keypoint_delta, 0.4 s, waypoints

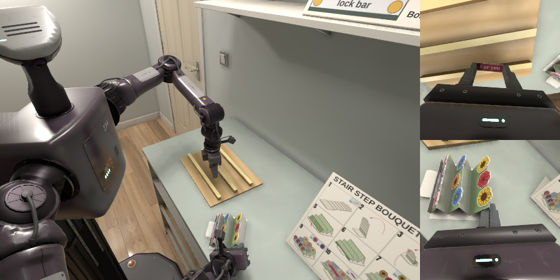R 75 762 420, 43 58 70, 89 -41 -21, 0. L -11 710 745, 0 100 0, 23 0 -97, 55. Base. Camera 787, -2 59 81, 100 4 0

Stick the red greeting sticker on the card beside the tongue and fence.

R500500500504501497496505499 L498512336473500503527500496 B500500500
